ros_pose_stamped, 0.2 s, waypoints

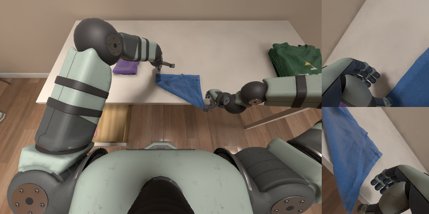R 385 -250 857, 0 0 -100, 100 -3 0, 40, tips 13 13 105, 17 66 105, 3 66 106, -10 66 102. L 609 7 845, -7 1 -100, -99 9 7, 40, tips 12 -13 104, 17 -66 105, 3 -66 105, -10 -66 102. Base. Head 0 66. Camera 114 -2 1397, 41 0 -91, 0 -100 0
right_pose: {position: {x: 0.3847, y: -0.2501, z: 0.8570}, orientation: {x: 0.718, y: 0.696, z: 0.003, w: 0.000}}
right_gripper: {position: 0.0405}
right_thumb: {thumb_x: 0.0127, thumb_y: 0.0129, thumb_z: 0.1046}
right_index: {index_x: 0.0174, index_y: 0.0659, index_z: 0.1052}
right_middle: {middle_x: 0.0030, middle_y: 0.0660, middle_z: 0.1056}
right_ring: {ring_x: -0.0102, ring_y: 0.0661, ring_z: 0.1022}
left_pose: {position: {x: 0.6088, y: 0.0067, z: 0.8448}, orientation: {x: 0.675, y: -0.737, z: -0.027, w: 0.021}}
left_gripper: {position: 0.0404}
left_thumb: {thumb_x: 0.0120, thumb_y: -0.0128, thumb_z: 0.1044}
left_index: {index_x: 0.0175, index_y: -0.0660, index_z: 0.1050}
left_middle: {middle_x: 0.0032, middle_y: -0.0657, middle_z: 0.1052}
left_ring: {ring_x: -0.0104, ring_y: -0.0659, ring_z: 0.1023}
base: {forward: 0.0000, left: 0.0000, turn_left: 0.000}
head: {pan: -0.001, tilt: 1.150}

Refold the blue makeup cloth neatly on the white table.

right_pose: {position: {x: 0.3886, y: -0.2501, z: 0.8571}, orientation: {x: 0.718, y: 0.696, z: 0.001, w: -0.002}}
right_thumb: {thumb_x: 0.0126, thumb_y: 0.0130, thumb_z: 0.1046}
right_index: {index_x: 0.0177, index_y: 0.0664, index_z: 0.1053}
right_middle: {middle_x: 0.0029, middle_y: 0.0659, middle_z: 0.1057}
right_ring: {ring_x: -0.0101, ring_y: 0.0662, ring_z: 0.1022}
left_pose: {position: {x: 0.6083, y: 0.0067, z: 0.8444}, orientation: {x: 0.675, y: -0.737, z: -0.026, w: 0.021}}
left_gripper: {position: 0.0400}
left_thumb: {thumb_x: 0.0117, thumb_y: -0.0125, thumb_z: 0.1046}
left_index: {index_x: 0.0182, index_y: -0.0652, index_z: 0.1058}
left_middle: {middle_x: 0.0033, middle_y: -0.0662, middle_z: 0.1057}
left_ring: {ring_x: -0.0101, ring_y: -0.0655, ring_z: 0.1020}
base: {forward: 0.0000, left: 0.0002, turn_left: 0.000}
